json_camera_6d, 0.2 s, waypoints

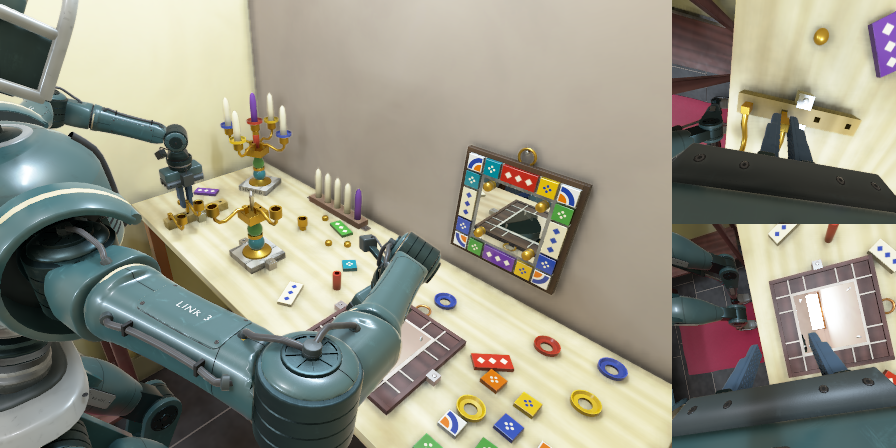R 49 176 768, -29 60 74, 74 -35 57, 67. L -451 -65 1309, -6 82 57, 74 -35 58, 11. Base. Camera 707, 1 -85 -53
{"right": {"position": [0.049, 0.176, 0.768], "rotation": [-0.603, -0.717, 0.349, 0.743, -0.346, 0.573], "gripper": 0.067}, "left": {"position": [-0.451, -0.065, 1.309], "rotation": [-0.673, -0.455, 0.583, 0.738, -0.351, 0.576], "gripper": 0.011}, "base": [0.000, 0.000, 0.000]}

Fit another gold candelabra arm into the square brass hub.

{"right": {"position": [0.049, 0.176, 0.769], "rotation": [-0.606, -0.716, 0.347, 0.741, -0.349, 0.574], "gripper": 0.067}, "left": {"position": [-0.411, -0.122, 1.250], "rotation": [-0.852, -0.332, 0.405, 0.521, -0.450, 0.726], "gripper": 0.000}, "base": [-0.001, 0.000, 0.000]}
